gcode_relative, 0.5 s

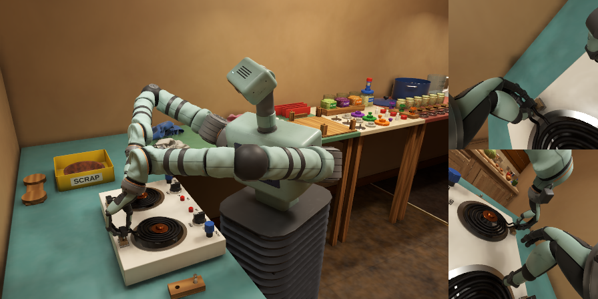R 491 -213 134, 20 15 -97, 78 57 24, 70, tips 12 -2 105, 20 81 106, 6 80 105. L 598 -95 108, -10 10 -99, -96 25 12, 13, tips 12 -29 104, 21 -55 105, 4 -55 106. Base. Camera 981 645 663, -68 -63 -37, -69 73 1

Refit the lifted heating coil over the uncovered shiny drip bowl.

T2 G91 G1 X0.9 Y-0.6 Z-1.1 A0.0 B-0.2 C-0.7 S0.0
